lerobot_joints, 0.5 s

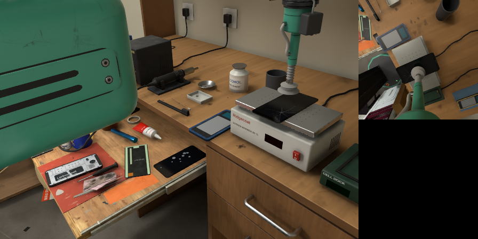R joints -7 55 8 77 0 39 -63, 572 69 252, 1 0 -100, 94 -33 0, 40. Torso joints 856. Camera 50 -249 527, 50 70 -50, 79 -61 -7
{"j1.pos": -7.5, "j2.pos": 54.8, "j3.pos": 8.4, "j4.pos": 77.4, "j5.pos": 0.4, "j6.pos": 39.0, "j7.pos": -63.4, "grip.pos": 100, "t1.pos": 855.6}

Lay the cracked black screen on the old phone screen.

{"j1.pos": -7.5, "j2.pos": 58.3, "j3.pos": 9.5, "j4.pos": 75.7, "j5.pos": 0.5, "j6.pos": 35.9, "j7.pos": -63.4, "grip.pos": 100, "t1.pos": 855.6}
